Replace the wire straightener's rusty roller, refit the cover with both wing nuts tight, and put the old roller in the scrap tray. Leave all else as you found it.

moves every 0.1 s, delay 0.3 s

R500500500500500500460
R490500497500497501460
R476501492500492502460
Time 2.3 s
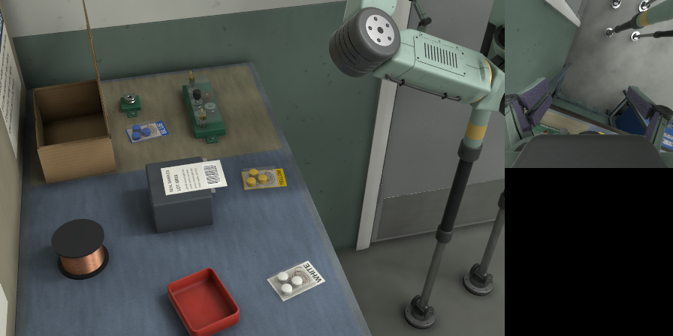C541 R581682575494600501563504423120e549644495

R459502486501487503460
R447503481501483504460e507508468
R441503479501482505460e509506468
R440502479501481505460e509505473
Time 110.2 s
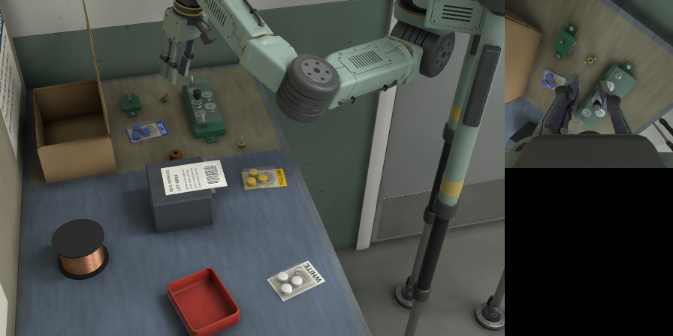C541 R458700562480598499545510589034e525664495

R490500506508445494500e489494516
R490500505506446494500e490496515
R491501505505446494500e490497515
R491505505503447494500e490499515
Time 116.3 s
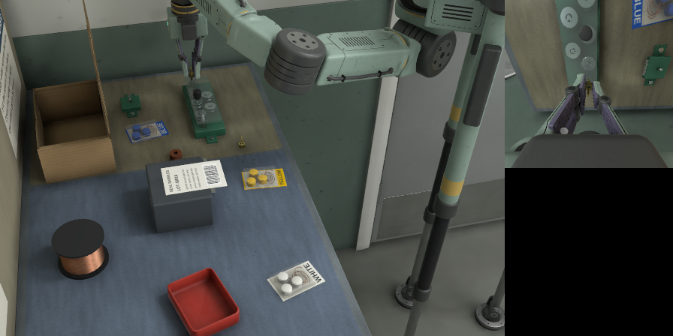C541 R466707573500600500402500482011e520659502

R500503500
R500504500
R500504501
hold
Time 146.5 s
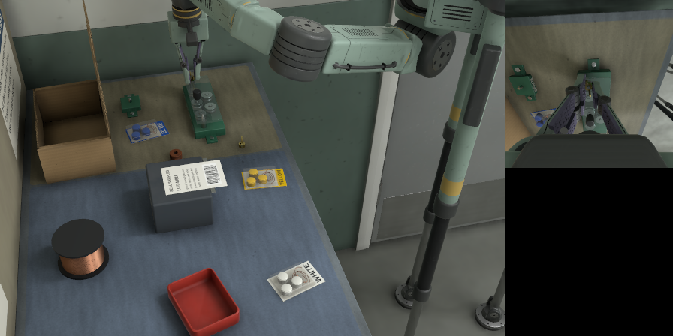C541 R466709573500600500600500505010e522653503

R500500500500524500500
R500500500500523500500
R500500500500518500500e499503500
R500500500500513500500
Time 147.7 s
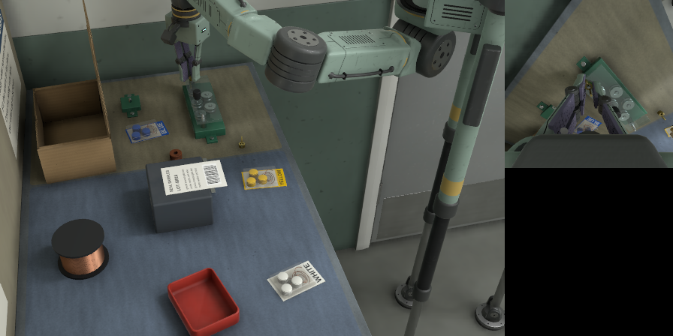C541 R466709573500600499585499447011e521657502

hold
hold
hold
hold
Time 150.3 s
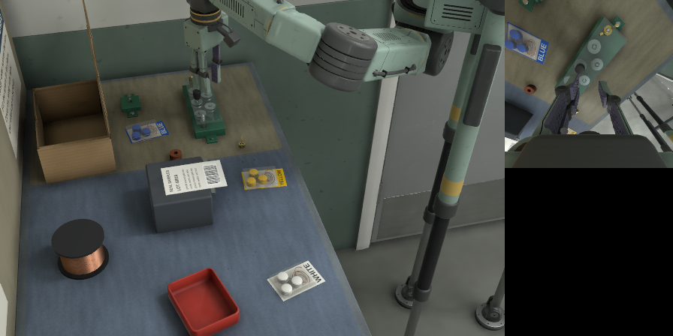C541 R480700550499600500540500592033e543648485

R514500475500446500500e524502486
R514500476500447500500e523503487
R514500476500447500500e525497490
R514500476500446500500e524501489
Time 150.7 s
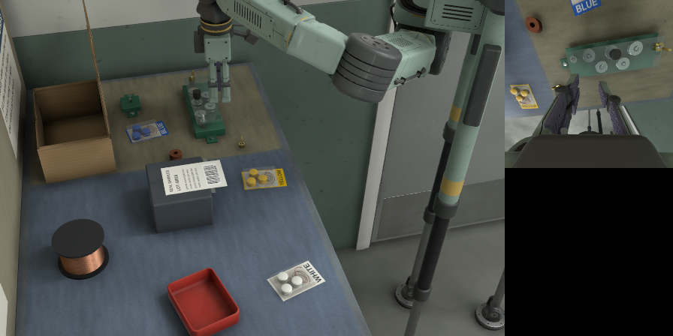C541 R485701541499600500474500597033e553648479

R515500475500446499500e525501490
R513507477500450499500e524499492
R511517480500455500500e521506491
R508524486500468500500e511518490
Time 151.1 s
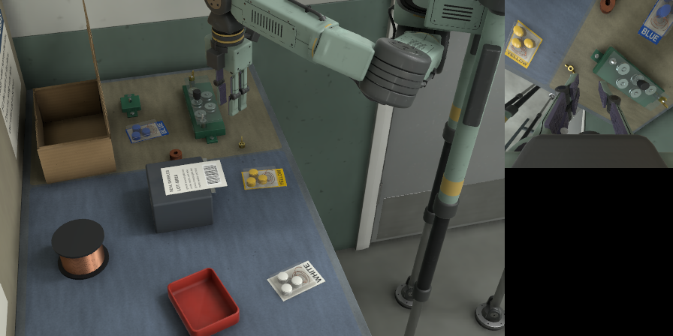C541 R491700531499600501415499552033e563648474

R504529494500484500500
R501522499
R500511501
hold
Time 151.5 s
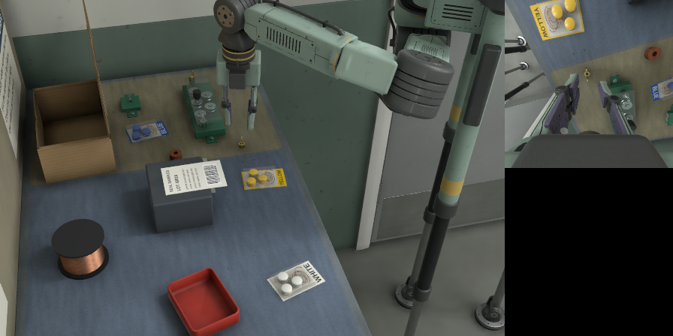C541 R495708524499600501400499500033e569653471

hold
R500501500500500500497
R500509500
R501517500500500499500
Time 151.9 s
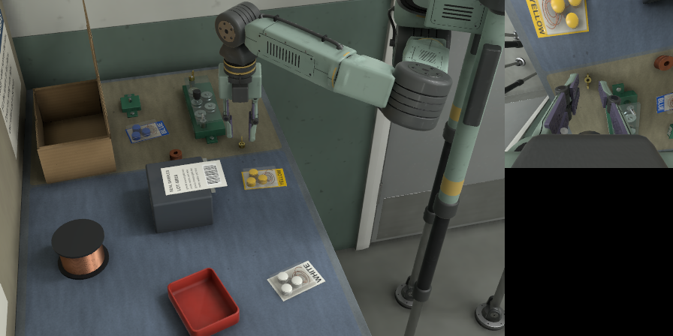C541 R495712524499600500400499499033e569655471

R501518500
R501513500
R500507500
hold
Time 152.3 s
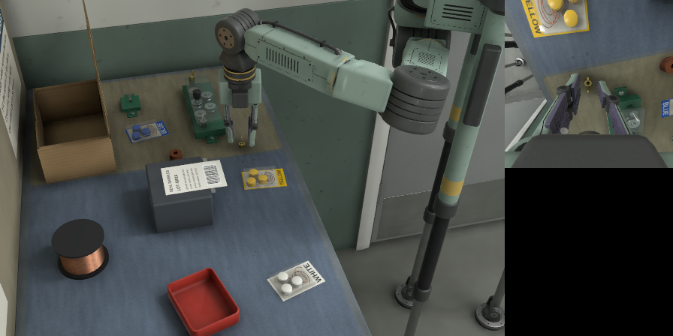C541 R495718524500600501400501499030e568657470

hold
R500499500499500500478
hold
R500500500500500500500
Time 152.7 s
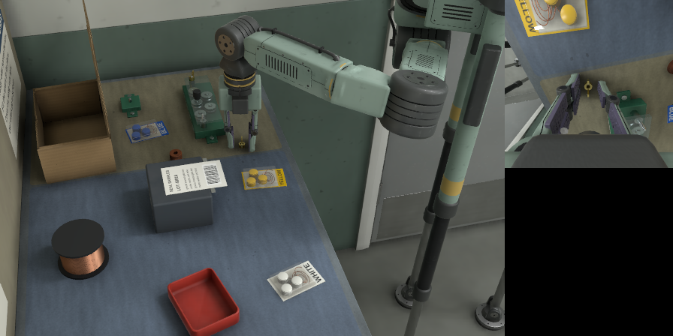C541 R495719524500600500400500499030e568658470

hold
hold
hold
hold
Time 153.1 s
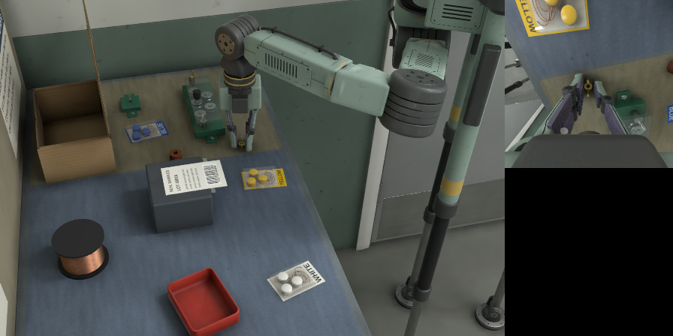C541 R495719524500600500400500499012e568658470

R500500500500500500496
hold
hold
hold
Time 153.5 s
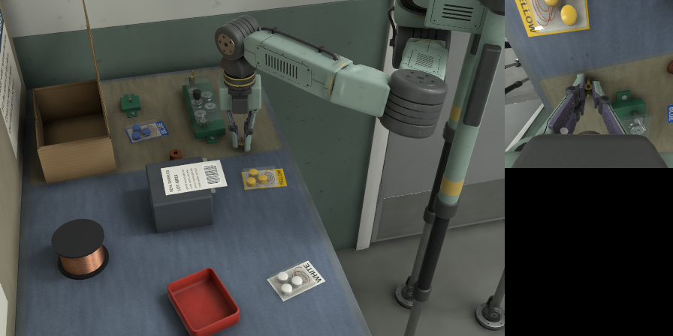C541 R495719524500600500400500499011e568658470

hold
R500488500
R500474500
R499460500500499500500e502479506
R495456503500497500500
R480466511500488500500
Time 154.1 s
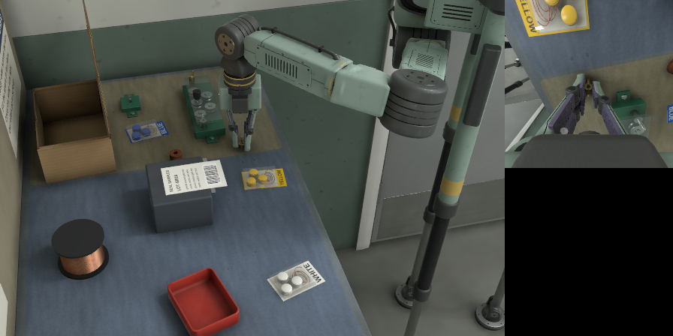C541 R495714524500600500400500499011e568656470

R465482520500478500500
R457496524500472500500e458484524
R457501524499472501500e460487525
R470508516499481501500e472495517
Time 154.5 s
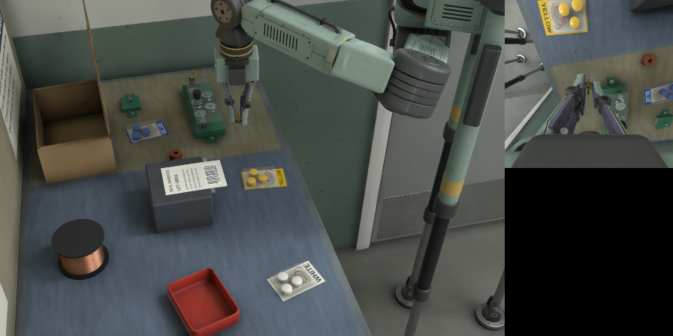C541 R490701526500600500401500487011e561648476

R483515509500489501500e483503508
R493513503e494504501
hold
hold
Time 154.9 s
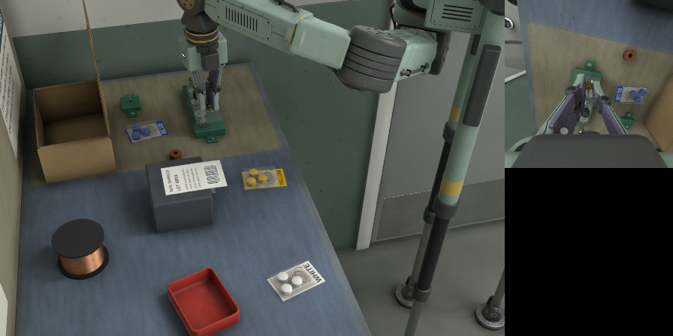C541 R475702535501600499410501456011e548645483

hold
hold
R500502500
R500504500
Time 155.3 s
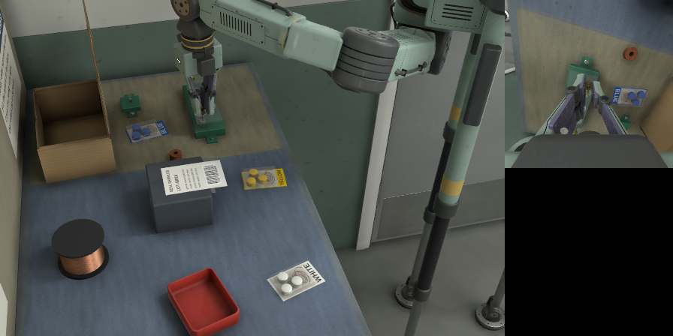C541 R474705535500600500411500454011e548645483

R501506500
R501506500
R500505500
R500505500
hold
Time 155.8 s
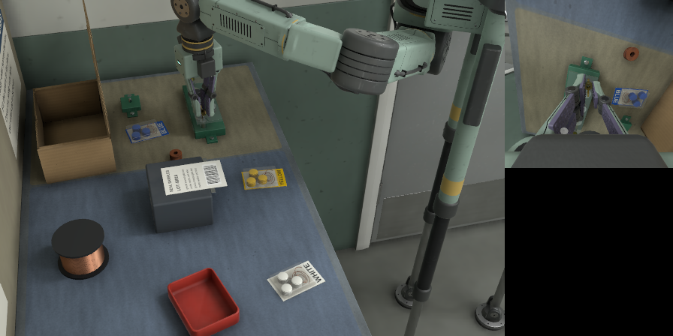C541 R474706535500600500411500454011e548646482

hold
R500501500500524500500
R500501500500548500500e497515496
R500501500500561499492
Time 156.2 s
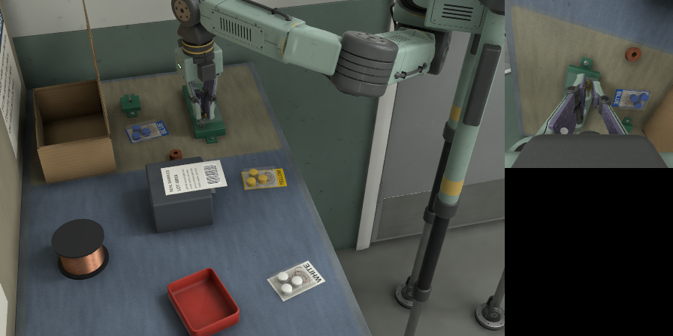C541 R474708535500600500411500454011e548647482

R501501500500562499500e496519495
R501501500501562499500e496516496
R501501500501561499500
R501501500500562499500e496515498
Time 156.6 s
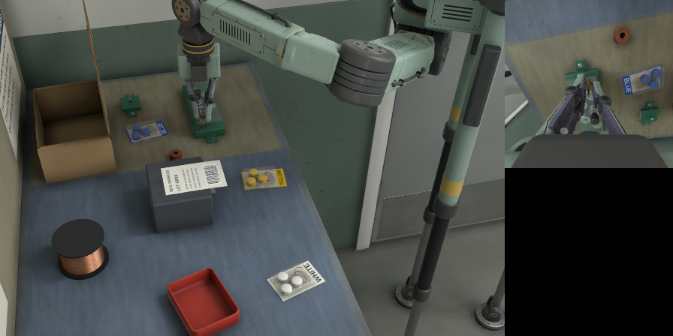C541 R474708535500600500402500518011e546654481

R501501500500562500500
R501501500500562500500e497515498
R501501500500562499500
R501501500500562499500e498505500
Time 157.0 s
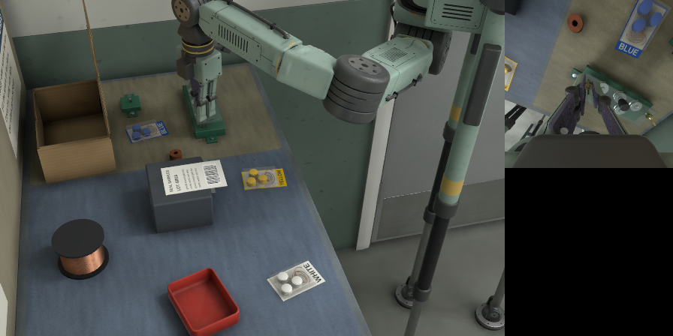C541 R474708535500600500459500591011e545660480

R501501499500562499500e502495500
R501501499500561500500e501498500
R501501499500561500500e499507499
R501501499500561499500e501497500
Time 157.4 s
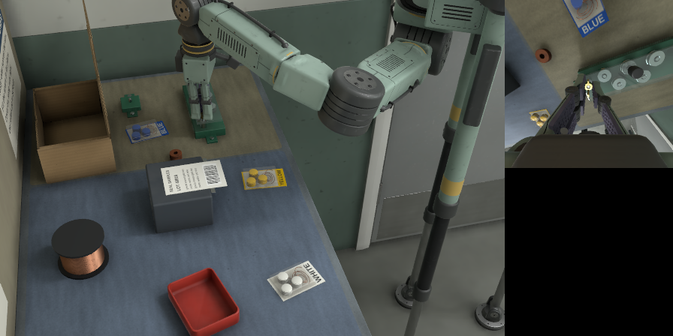C541 R475708535500600500545500590011e544662479

R500501499500562499500e501496500
R500501499500562500500
R500501499500562500500e501502499
R500501499500561500500e503493500
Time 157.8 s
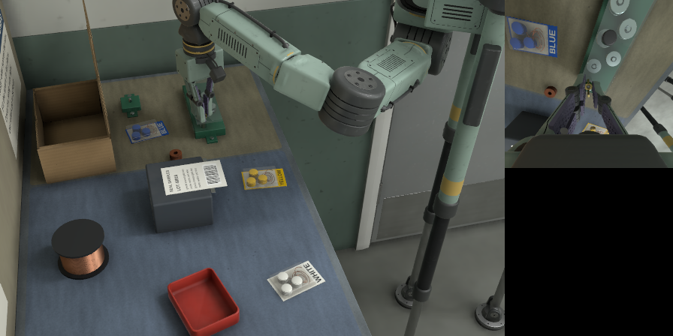C541 R475708535500600500597500524011e544662479

R500501499500562500500
R500501499500561499500e497508500
R500501500500563499500e501497500
R500501500500563500500e502494500
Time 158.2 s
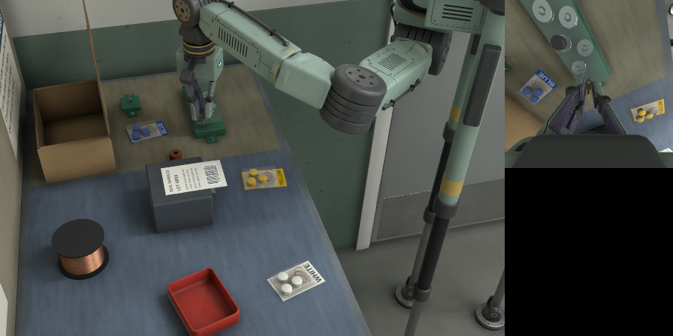C541 R475708535500600500587500450011e544663479

R500501500500562500500
R500501500500561499500e497512499
R500501500500557499500
R500501500500536499500
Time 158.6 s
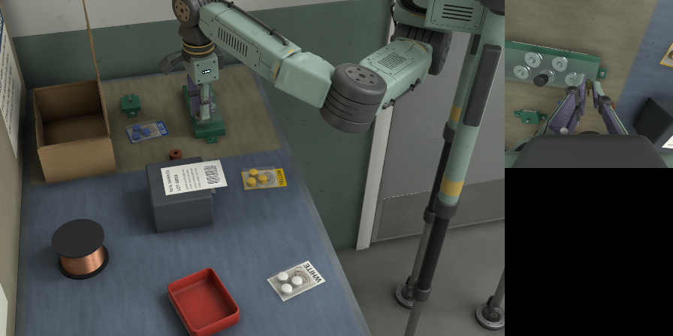C541 R475708535500600500506500400011e544663479

R500501500500516500500
hold
hold
R501501500500475500533e502494500
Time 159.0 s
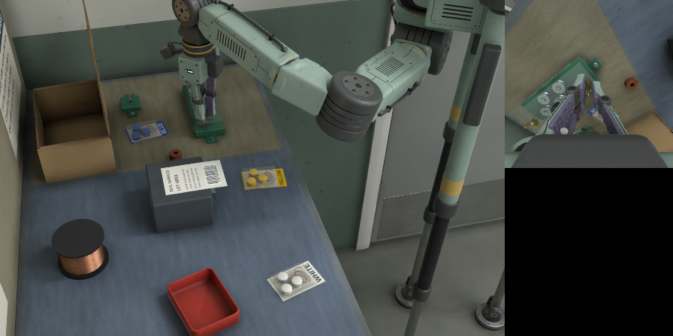C541 R474708535500600500454500411011e543667479

R501500500500450500500e504488500
R501500500500438500500e505485500
R500499500500437500500
R500500500500439500500e503488501
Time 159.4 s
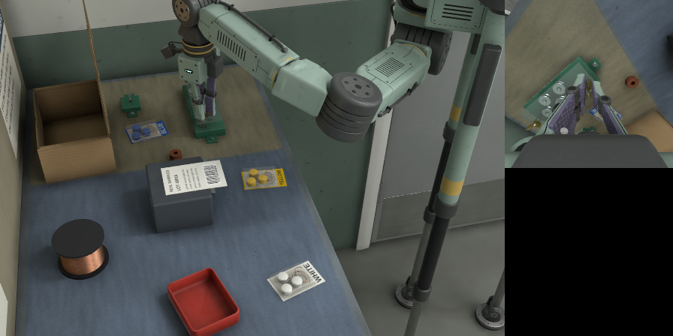C541 R475708535500600500472500404013e543665479

R500500500500438500500e505485501
R500500500500438500500
R500499500500438501500e505484502
R500500500500439501500
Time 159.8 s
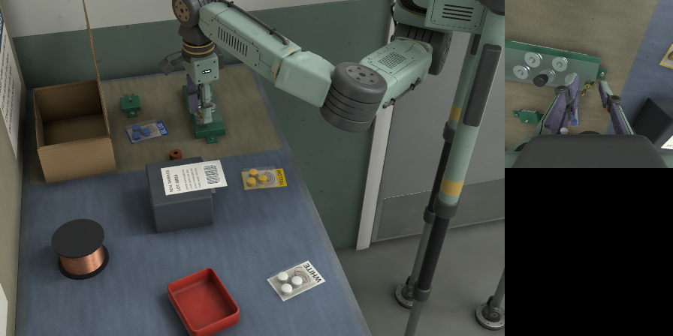C541 R475708535500600500566500425044e545659480

R500499500500439500500e504481504
R500500501500439500500
R500500500500437500500e501493502
R500501500500437500500
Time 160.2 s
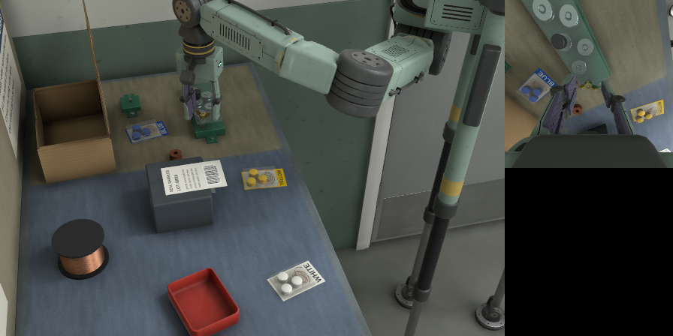C541 R475708535500600500600500502044e547653480

R499500500500438500500e499502500
R500499501499437500500e499502500
R500500501500437500500
R500500500500438500500e500500500
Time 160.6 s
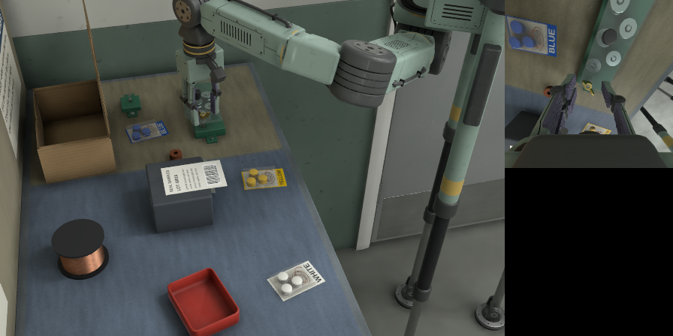C541 R475708535500600500562500579044e547650481

R499500499500438500500
R499500500500438500500e499503499
R500500500499438500500
R500500500499438500500e501497501
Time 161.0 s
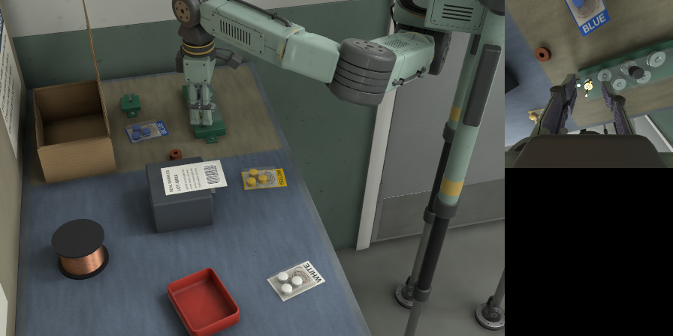C541 R475708535500600500478500598044e547650481

R500500500500438500500e500501500
R500500500500438501500
R500500499500439500500e500504498
R500500499500439500500
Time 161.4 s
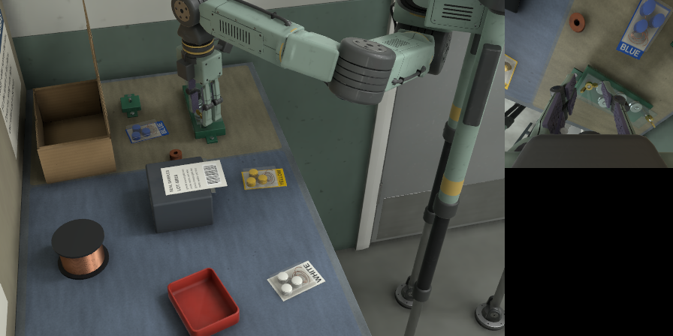C541 R475708535500600500416500554044e547650481

R499501500500442500463
R500500500499459500500
R500499500500481500500
R500500500500494500500
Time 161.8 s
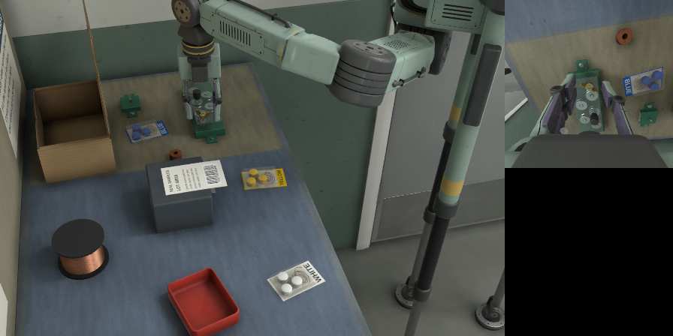C541 R474708535500600500408500462042e547649482

hold
R500500500
hold
R501500500500505500500
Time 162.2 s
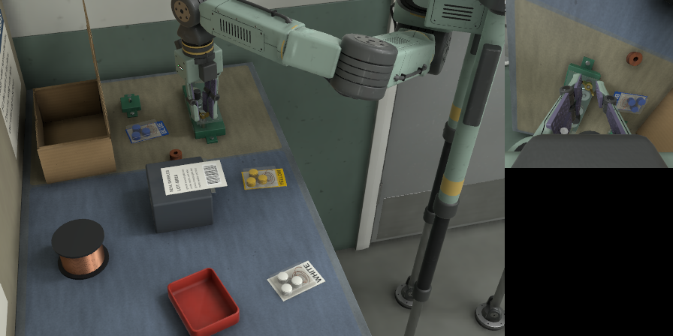C541 R475708535500600500416500446016e548648482

R500500500500525500500
R500500500500547500496e496515496
R500500500500559500500
R501500500500563499500e495517497
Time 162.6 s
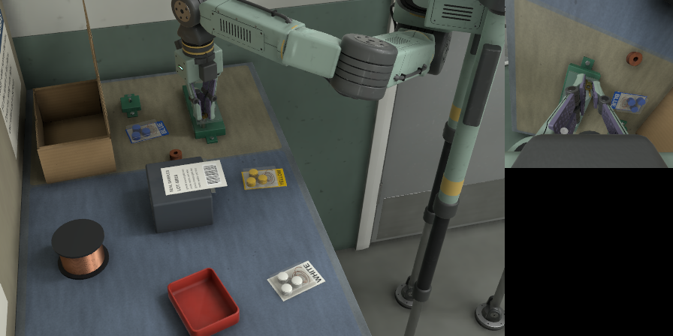C541 R474708535500600500413500451011e547649481

R501500500500564499500
R501500500500563499500e496515498
R501500500500562499500
R501500500500561499500e496513499
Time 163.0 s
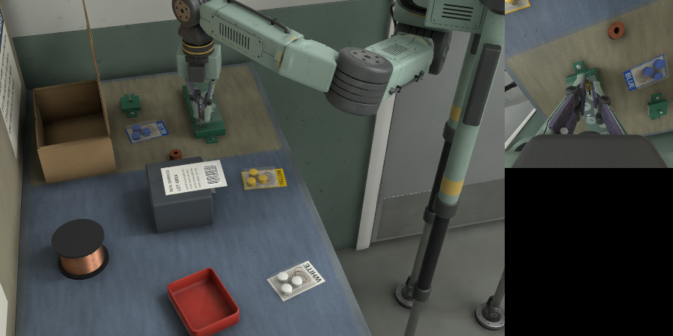C541 R474708535500600500409500542010e545657480

R501500500500563499500
R501500500500563499500e497508500
R501500500500562499500e502494500
R501500499500563499500e502494500
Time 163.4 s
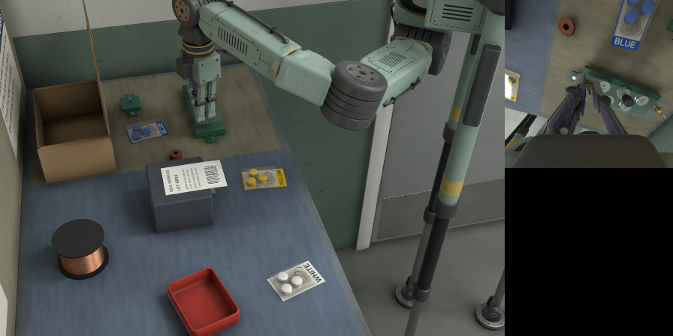C541 R474708535500600500475500597010e544663479

R501500499500563500500
R501500499500563500500e501498500
R501500499500562499500e502494500
R501500499500563500500
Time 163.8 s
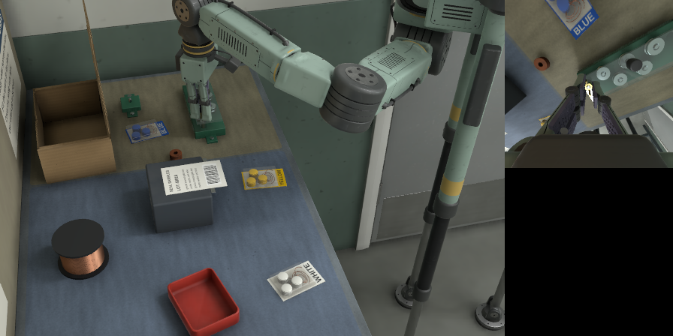C541 R475708535500600500560500580010e544664479

R500500499500563500500e499503500
R500500499500562500500e501494501
R500500499500563500500e501497500
R500500499500563500500
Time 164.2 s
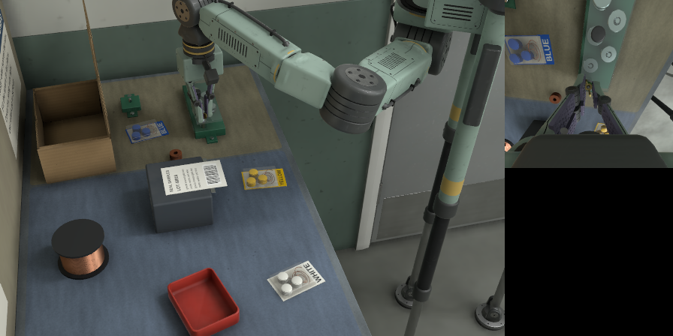C541 R475708535500600500600500505010e544663479

R500500499500562500500e500500500
R500500500500563500500e500496501
R500500500500563500500e500500500
R500500500500562499500
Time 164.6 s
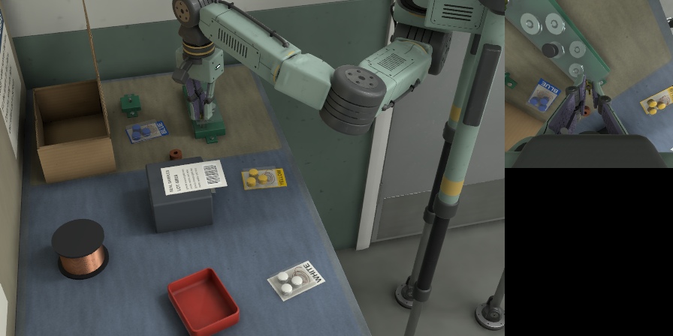C541 R475708535500600500575500433010e544664479

R500500500500563499500e496512500
R500500500500558500500
R500500500501539500500
R500500500501516499500
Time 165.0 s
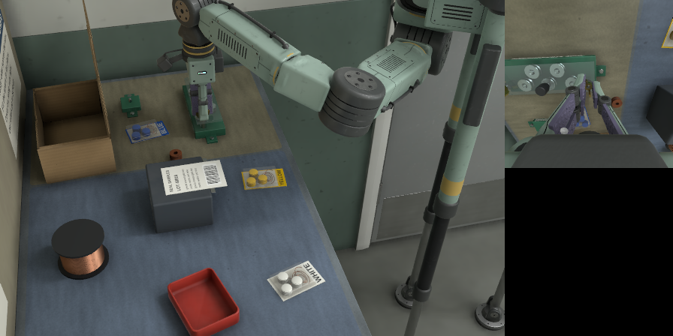C541 R475708535500600500496500400010e543666479

hold
hold
R501500500500476500533e502493500
R501500500500451500500e507477500
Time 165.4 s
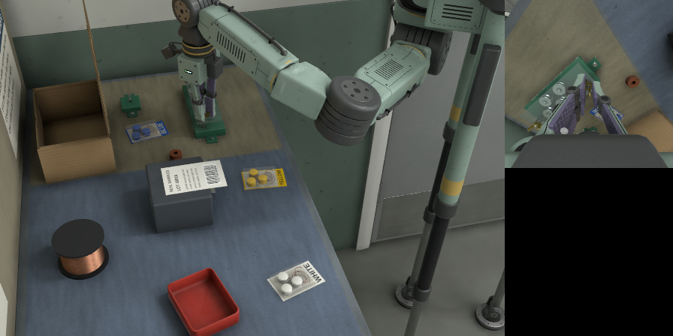C541 R474708535500600500452500412010e542669479

R501500500500440500500e510467501
R500500500500438500500
R500500500500438500500e505482502
R500500500500439500500
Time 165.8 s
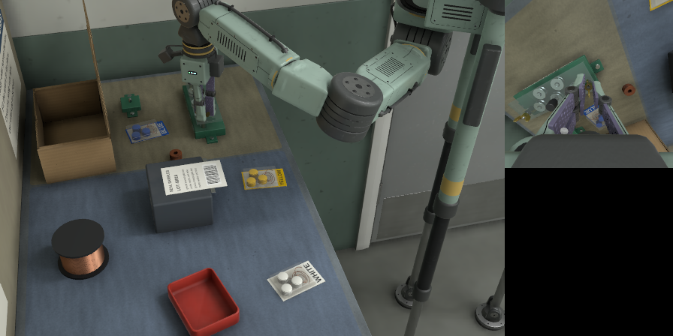C541 R475708535500600500505500400022e545661479

R500499500500437500500
R501500500500439500500
R500500500500439500500e503487503
R500500500499437500500
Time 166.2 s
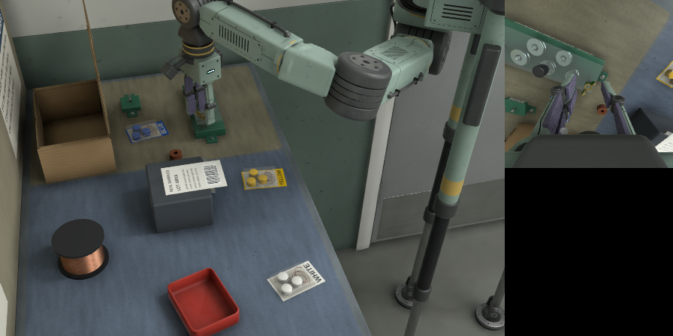C541 R475708535500600500580500441044e546655480

R500500501499438500500
R500500501500438500500e500498501
R500499500500438501500e500503499
R499500500500437501500
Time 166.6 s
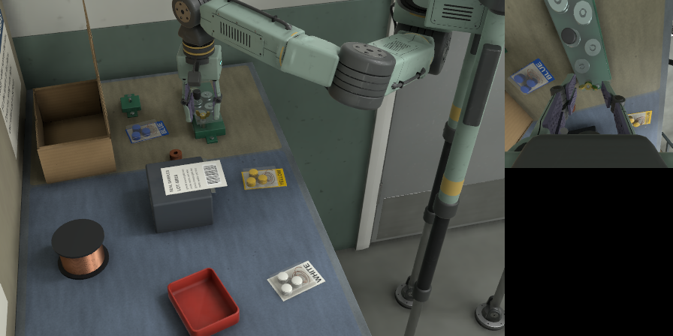C541 R475708535500600500599500513044e547650481

R500500500500438500500e499502500
R500500500500438500500
R499500500500438500500e498505499
R499500500500439500500
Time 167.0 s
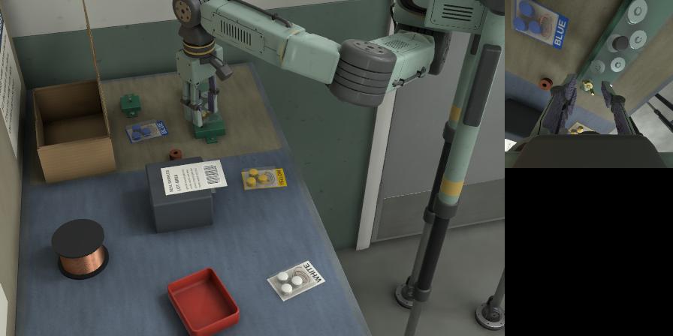C541 R475708535500600500543500590044e547650481

R500500500500438500500e500500500
R500500500499438500500e500500500
R500500500499438500500
R499500500500438500500e499503499
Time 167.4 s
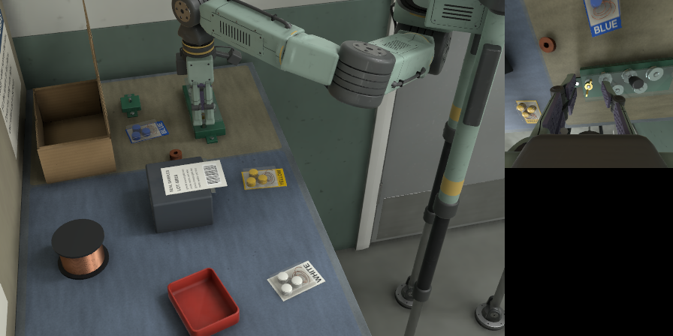C541 R474708535500600500469500595044e547650481

R500500499500438501500
R500500500500437501500e501501499
R500500500500438500500e500501500
R500500500500442500463
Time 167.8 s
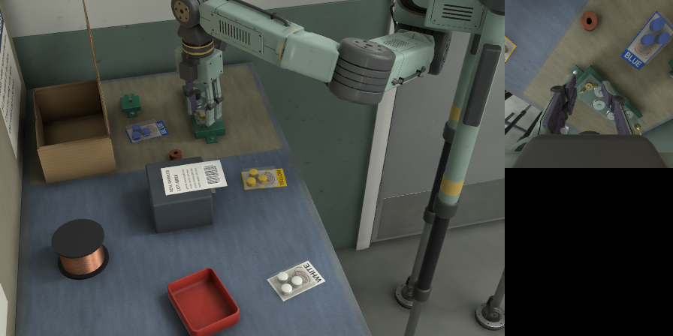C541 R474708535500600500403500525044e547651481

R500500499500461500500
R500500500500481500500
R500500500
R500500500500499500500
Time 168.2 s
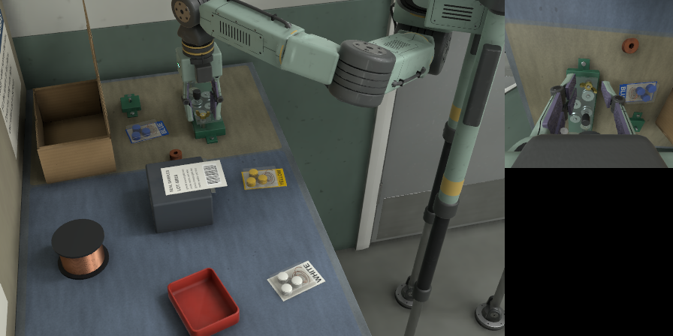C541 R474708535500600500411500455042e547649481

hold
hold
hold
hold
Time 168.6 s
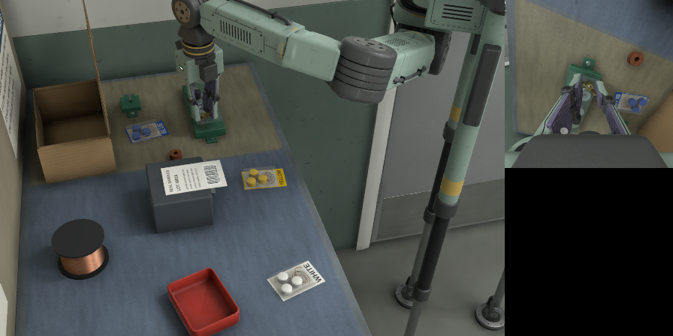C541 R475708535500600500415500447014e548649481

R500500500500525500495e498505499
R500500500500550500500
R500500500500562500500e496517496
R500500501500563499500
